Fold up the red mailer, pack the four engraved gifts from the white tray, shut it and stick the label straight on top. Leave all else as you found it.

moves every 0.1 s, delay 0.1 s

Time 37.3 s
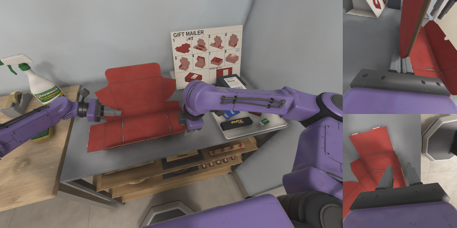C552 R515625325493598517523519405037e603575306 L442628352591536521521505402006e378582262 E488551

R498525508507500500500e498516501
R498522508506500501480
R498517507
R499512506503500501500
R499509504
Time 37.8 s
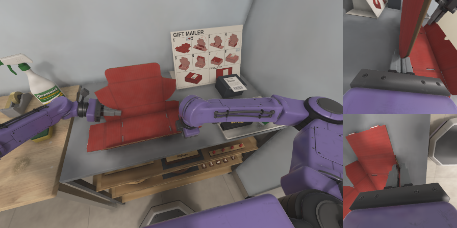C552 R514634328493596526524527407010e601580308 L441628352590537522521505402006e378582262 E488551

R499508505501498500500
R498506508501490497500
R496503511501480494500
R495501512502472491500e493504505
R493500514502467490500e491506506
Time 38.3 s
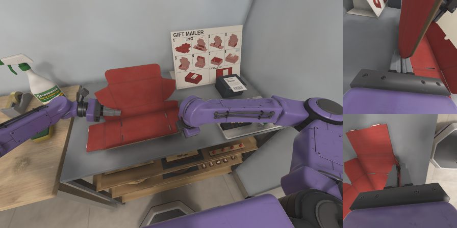C551 R513634329493596527535528410011e601581308 L441628352590538522521505402006e378581262 E488551

R492500514502465490500
R490501513502465490500
R489500512503464490500
R489498509503464490500
R487498507503464490500e489506507
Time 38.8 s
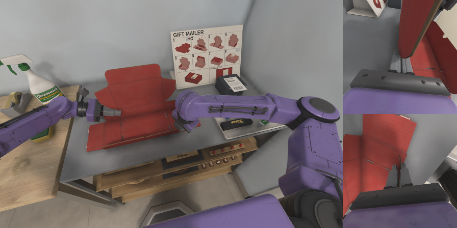C552 R511633333493596527573523436010e598582309 L441628352590537522521505402006e378581261 E488551

R486498505502464490500
R486499504502464490500
R486499503502464491500
R486499502502464491500e488505506
R486499501502466491500e488506506
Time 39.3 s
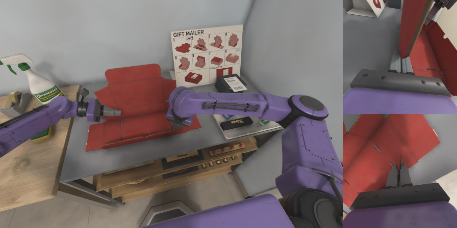C552 R506631336494596527597513477010e593582312 L441628352590537522521505402006e378581261 E488551

R489500500501474493500
R494499499500485496520
R499492498498497499500
R504482495496507501500
R510470491492520503500
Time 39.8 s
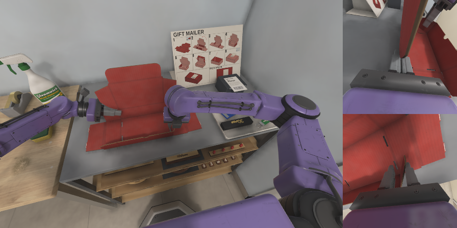C552 R503630335494596526600506502030e590583314 L441628352590537521521505402006e378581261 E488551

R516464486489531504500e511470495
R520470484489540506500e515473492
R521482484492545507500e517480490
R521494484494548507500e518485489
R521502484495549507500e518489488
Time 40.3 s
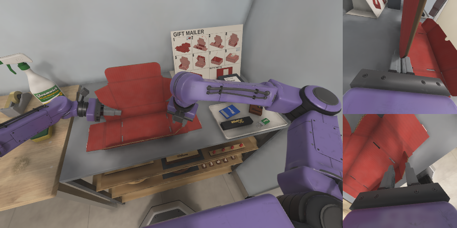C552 R509620331496598517591511460030e594574312 L441628352591536521521505402006e378581261 E488551

R521504484496549507500e519492487
R521506484496549507500
R522506485496549507500
R521506485496546506500
R515504489497534505500
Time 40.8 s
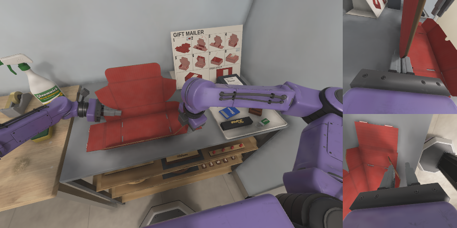C552 R517622325496599514546514413030e601571307 L441628352591536521521505402006e378581261 E488551

hold
R503501497499509501500
hold
hold
hold
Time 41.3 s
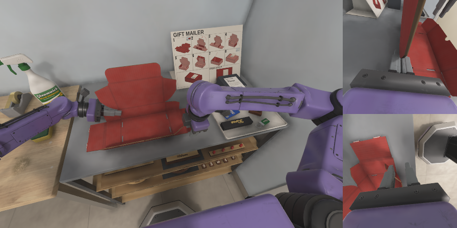C552 R520623322496599513524514404030e605570304 L441628352591536521521505402006e378581261 E488551

R499514499503500501496e501510500
R497528500507501502500e500518501
R495541504511501503500
R492541510514501503500
R487530515512500503500
R481515518508500502521
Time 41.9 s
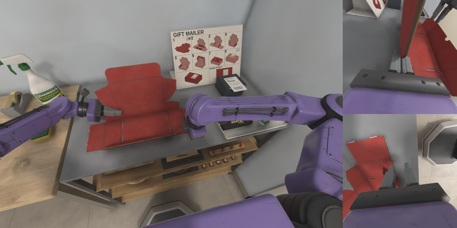C552 R519633323495597522522522405026e605575304 L441628352591537521521505402006e378581261 E488551

R474504516
R469499512501500500511
R466498507e466499521
R464499503
R464500498
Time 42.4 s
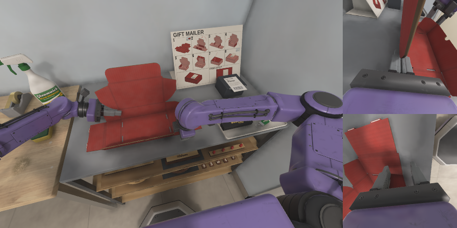C552 R510636329494596528522529407055e597576310 L441628352591537521521505402006e378581261 E488551

R465501495501500501489
R468504489
R472506485e472503511
R481505487
R489504491
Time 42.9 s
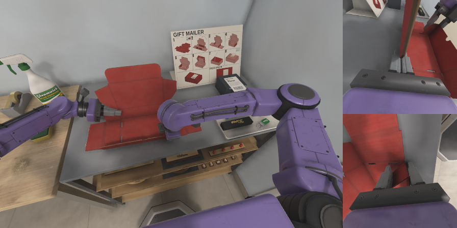C552 R497637327493596528522529407044e584576316 L441628352591537521521505402006e378581261 E488551

hold
R499501498500500500468
hold
R500500500
hold
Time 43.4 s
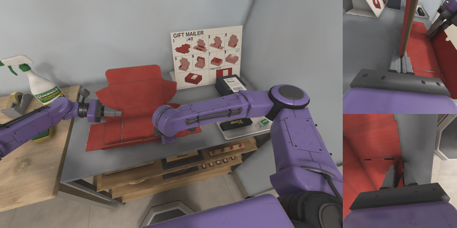C552 R494639324493596529521529407013e581577317 L441629352591537521521505402006e378582262 E488551

hold
hold
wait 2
R500499500500499500535
R502495497
R503488495499499500524
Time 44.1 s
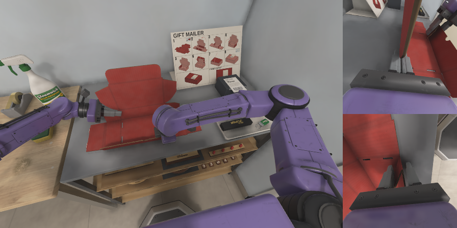C552 R494639325493596529522529407047e581577317 L441629352591537521521505402006e378582261 E488551

R505469494494500499500
R506451495489500498504e504474496
R509441504485500500500
R514444514484499504494
R521459530484498511500
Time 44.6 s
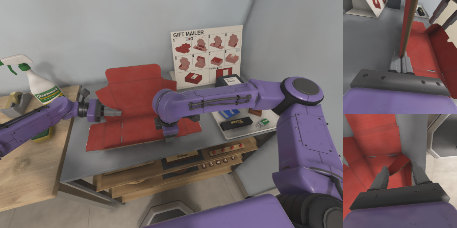C552 R496624324494598519522520404062e583570316 L442628352591537521521505402006e378581262 E488551

R529476544484498517490
R534489555485498521500e545528479
R537495561486498523495e541532479
R538497563487498524500
R536497560488499523500
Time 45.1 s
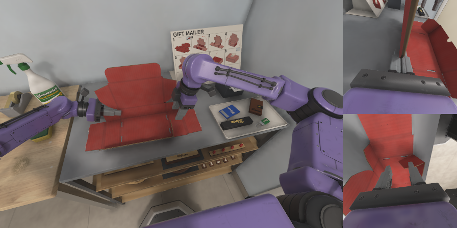C552 R507615341471596498522505403045e597574310 L441628352591537521521505402006e378581261 E488551

R527499544492499517500
R516500526496500511500
hold
hold
hold
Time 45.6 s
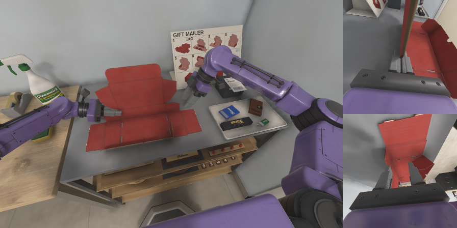C552 R515616355454588489523500403045e603580306 L441628352591537521521505402006e378582261 E488551

hold
R505505510498501509500
R509510521496502518500
R513515530494503526500
R511517532494504529500e505528493
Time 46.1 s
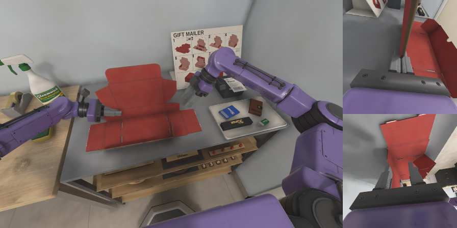C552 R516617358445583488522500402045e604582305 L442628352591537521521505402006e378582262 E488551

R500522526495503524500
R486527516497503518500
R470530505
R462532498499501505485
R464528495
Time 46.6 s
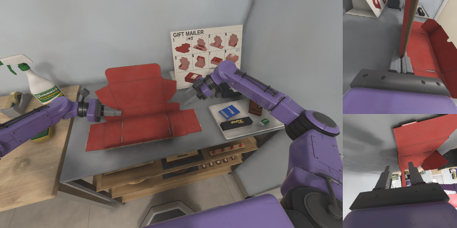C552 R513626366425565485519500402045e603591304 L441628352591537521521505402006e378581261 E488551

R470522495500500500482
R477517495
R481514495501502500497
R487509494500511499500e507504494
R493504493500522498500e521497486
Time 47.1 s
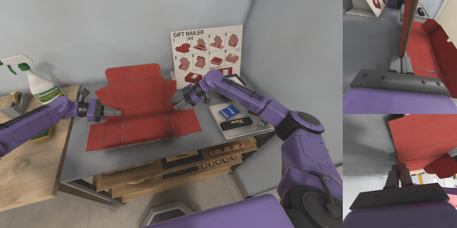C552 R503634364425564486518500402012e598595307 L441628352591537521521505402006e378581261 E488551

R498500491500531497500e530491480
R500498489500535497500e530485480
R499496488500537497500e526483482
R498496488500537497500e518485487
R496496488499537498500
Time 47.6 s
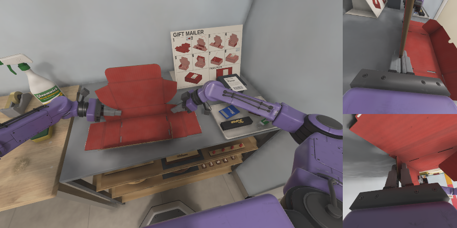C552 R502634361428568516478500403012e607592301 L441628352591537521521505402006e378581262 E488551

R495496489499536498500
R494496490499537498497
R493495492499537498500
R493495493499538498500e479505517
R492495494498538498500e474508521
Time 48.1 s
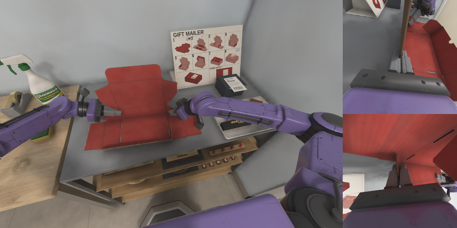C552 R500634356446571545436500424009e608588301 L441628352590537521521505402006e378581262 E488551

R492495495498539499500
R491496496498539499500
R490496496498538498503
R490496495498535499510
R492496490499523502500e470504515
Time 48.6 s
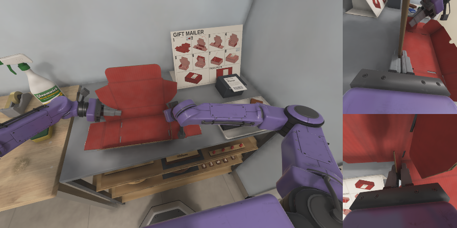C552 R496632354474574563407499463019e596590310 L441628352590537521521505402006e378581261 E488551

R494496484500509506507
R496497478501497509500
R498497477502491511500
R498498482502492509500
hold
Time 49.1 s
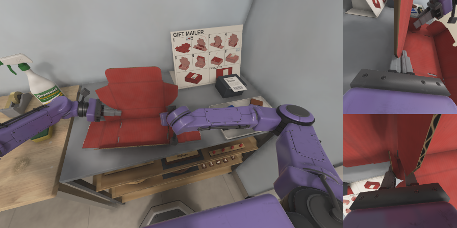C552 R494631348473571565405490471026e592592312 L441628352590537521521505402006e378581262 E488551

hold
hold
R500500499
hold
R500500498
R499501494500502500500
